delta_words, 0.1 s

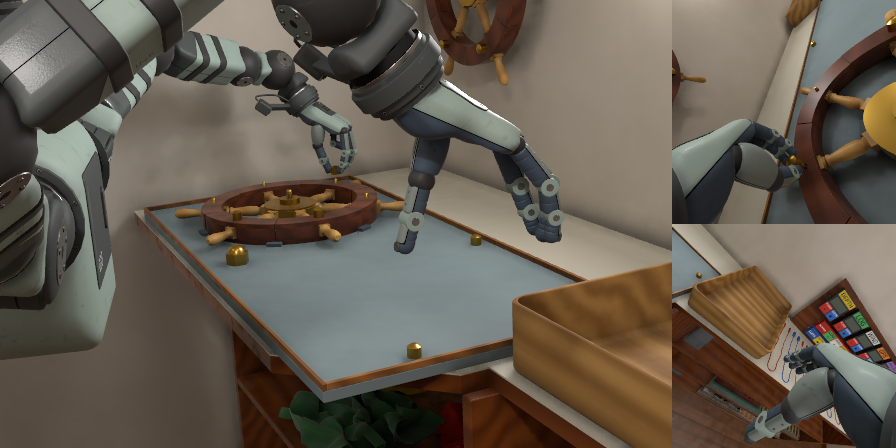R 85 197 661, 0 100 1, 98 0 20, 81, tips 13 -10 103, 18 89 104, 3 90 105, -11 90 102. L -25 362 1671, 3 100 -1, -95 4 30, 9, tips 12 -28 104, 20 -50 105, 5 -48 105, -8 -36 47. Base. Camera 438, -2 27 96, 100 7 0

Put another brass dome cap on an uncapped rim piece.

R right 0 tipaway 0 L down 2 away 1 tipaway 0 close 9t500492497i499504499m499505497r500501501 B500500500
